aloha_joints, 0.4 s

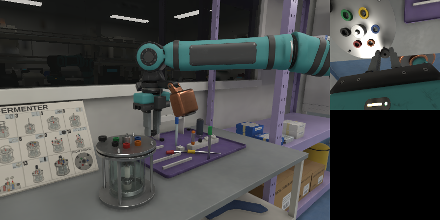R joints -42 8 85 0 87 -146, 571 451 1016, 0 0 -100, 13 -99 0, 24. Base. Camera 18 842 1212, 77 -61 -19, -62 -78 2
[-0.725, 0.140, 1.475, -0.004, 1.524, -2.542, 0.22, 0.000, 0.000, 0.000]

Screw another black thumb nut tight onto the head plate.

[-0.728, 0.141, 1.480, -0.001, 1.517, -2.541, 0.00, 0.000, 0.000, 0.000]
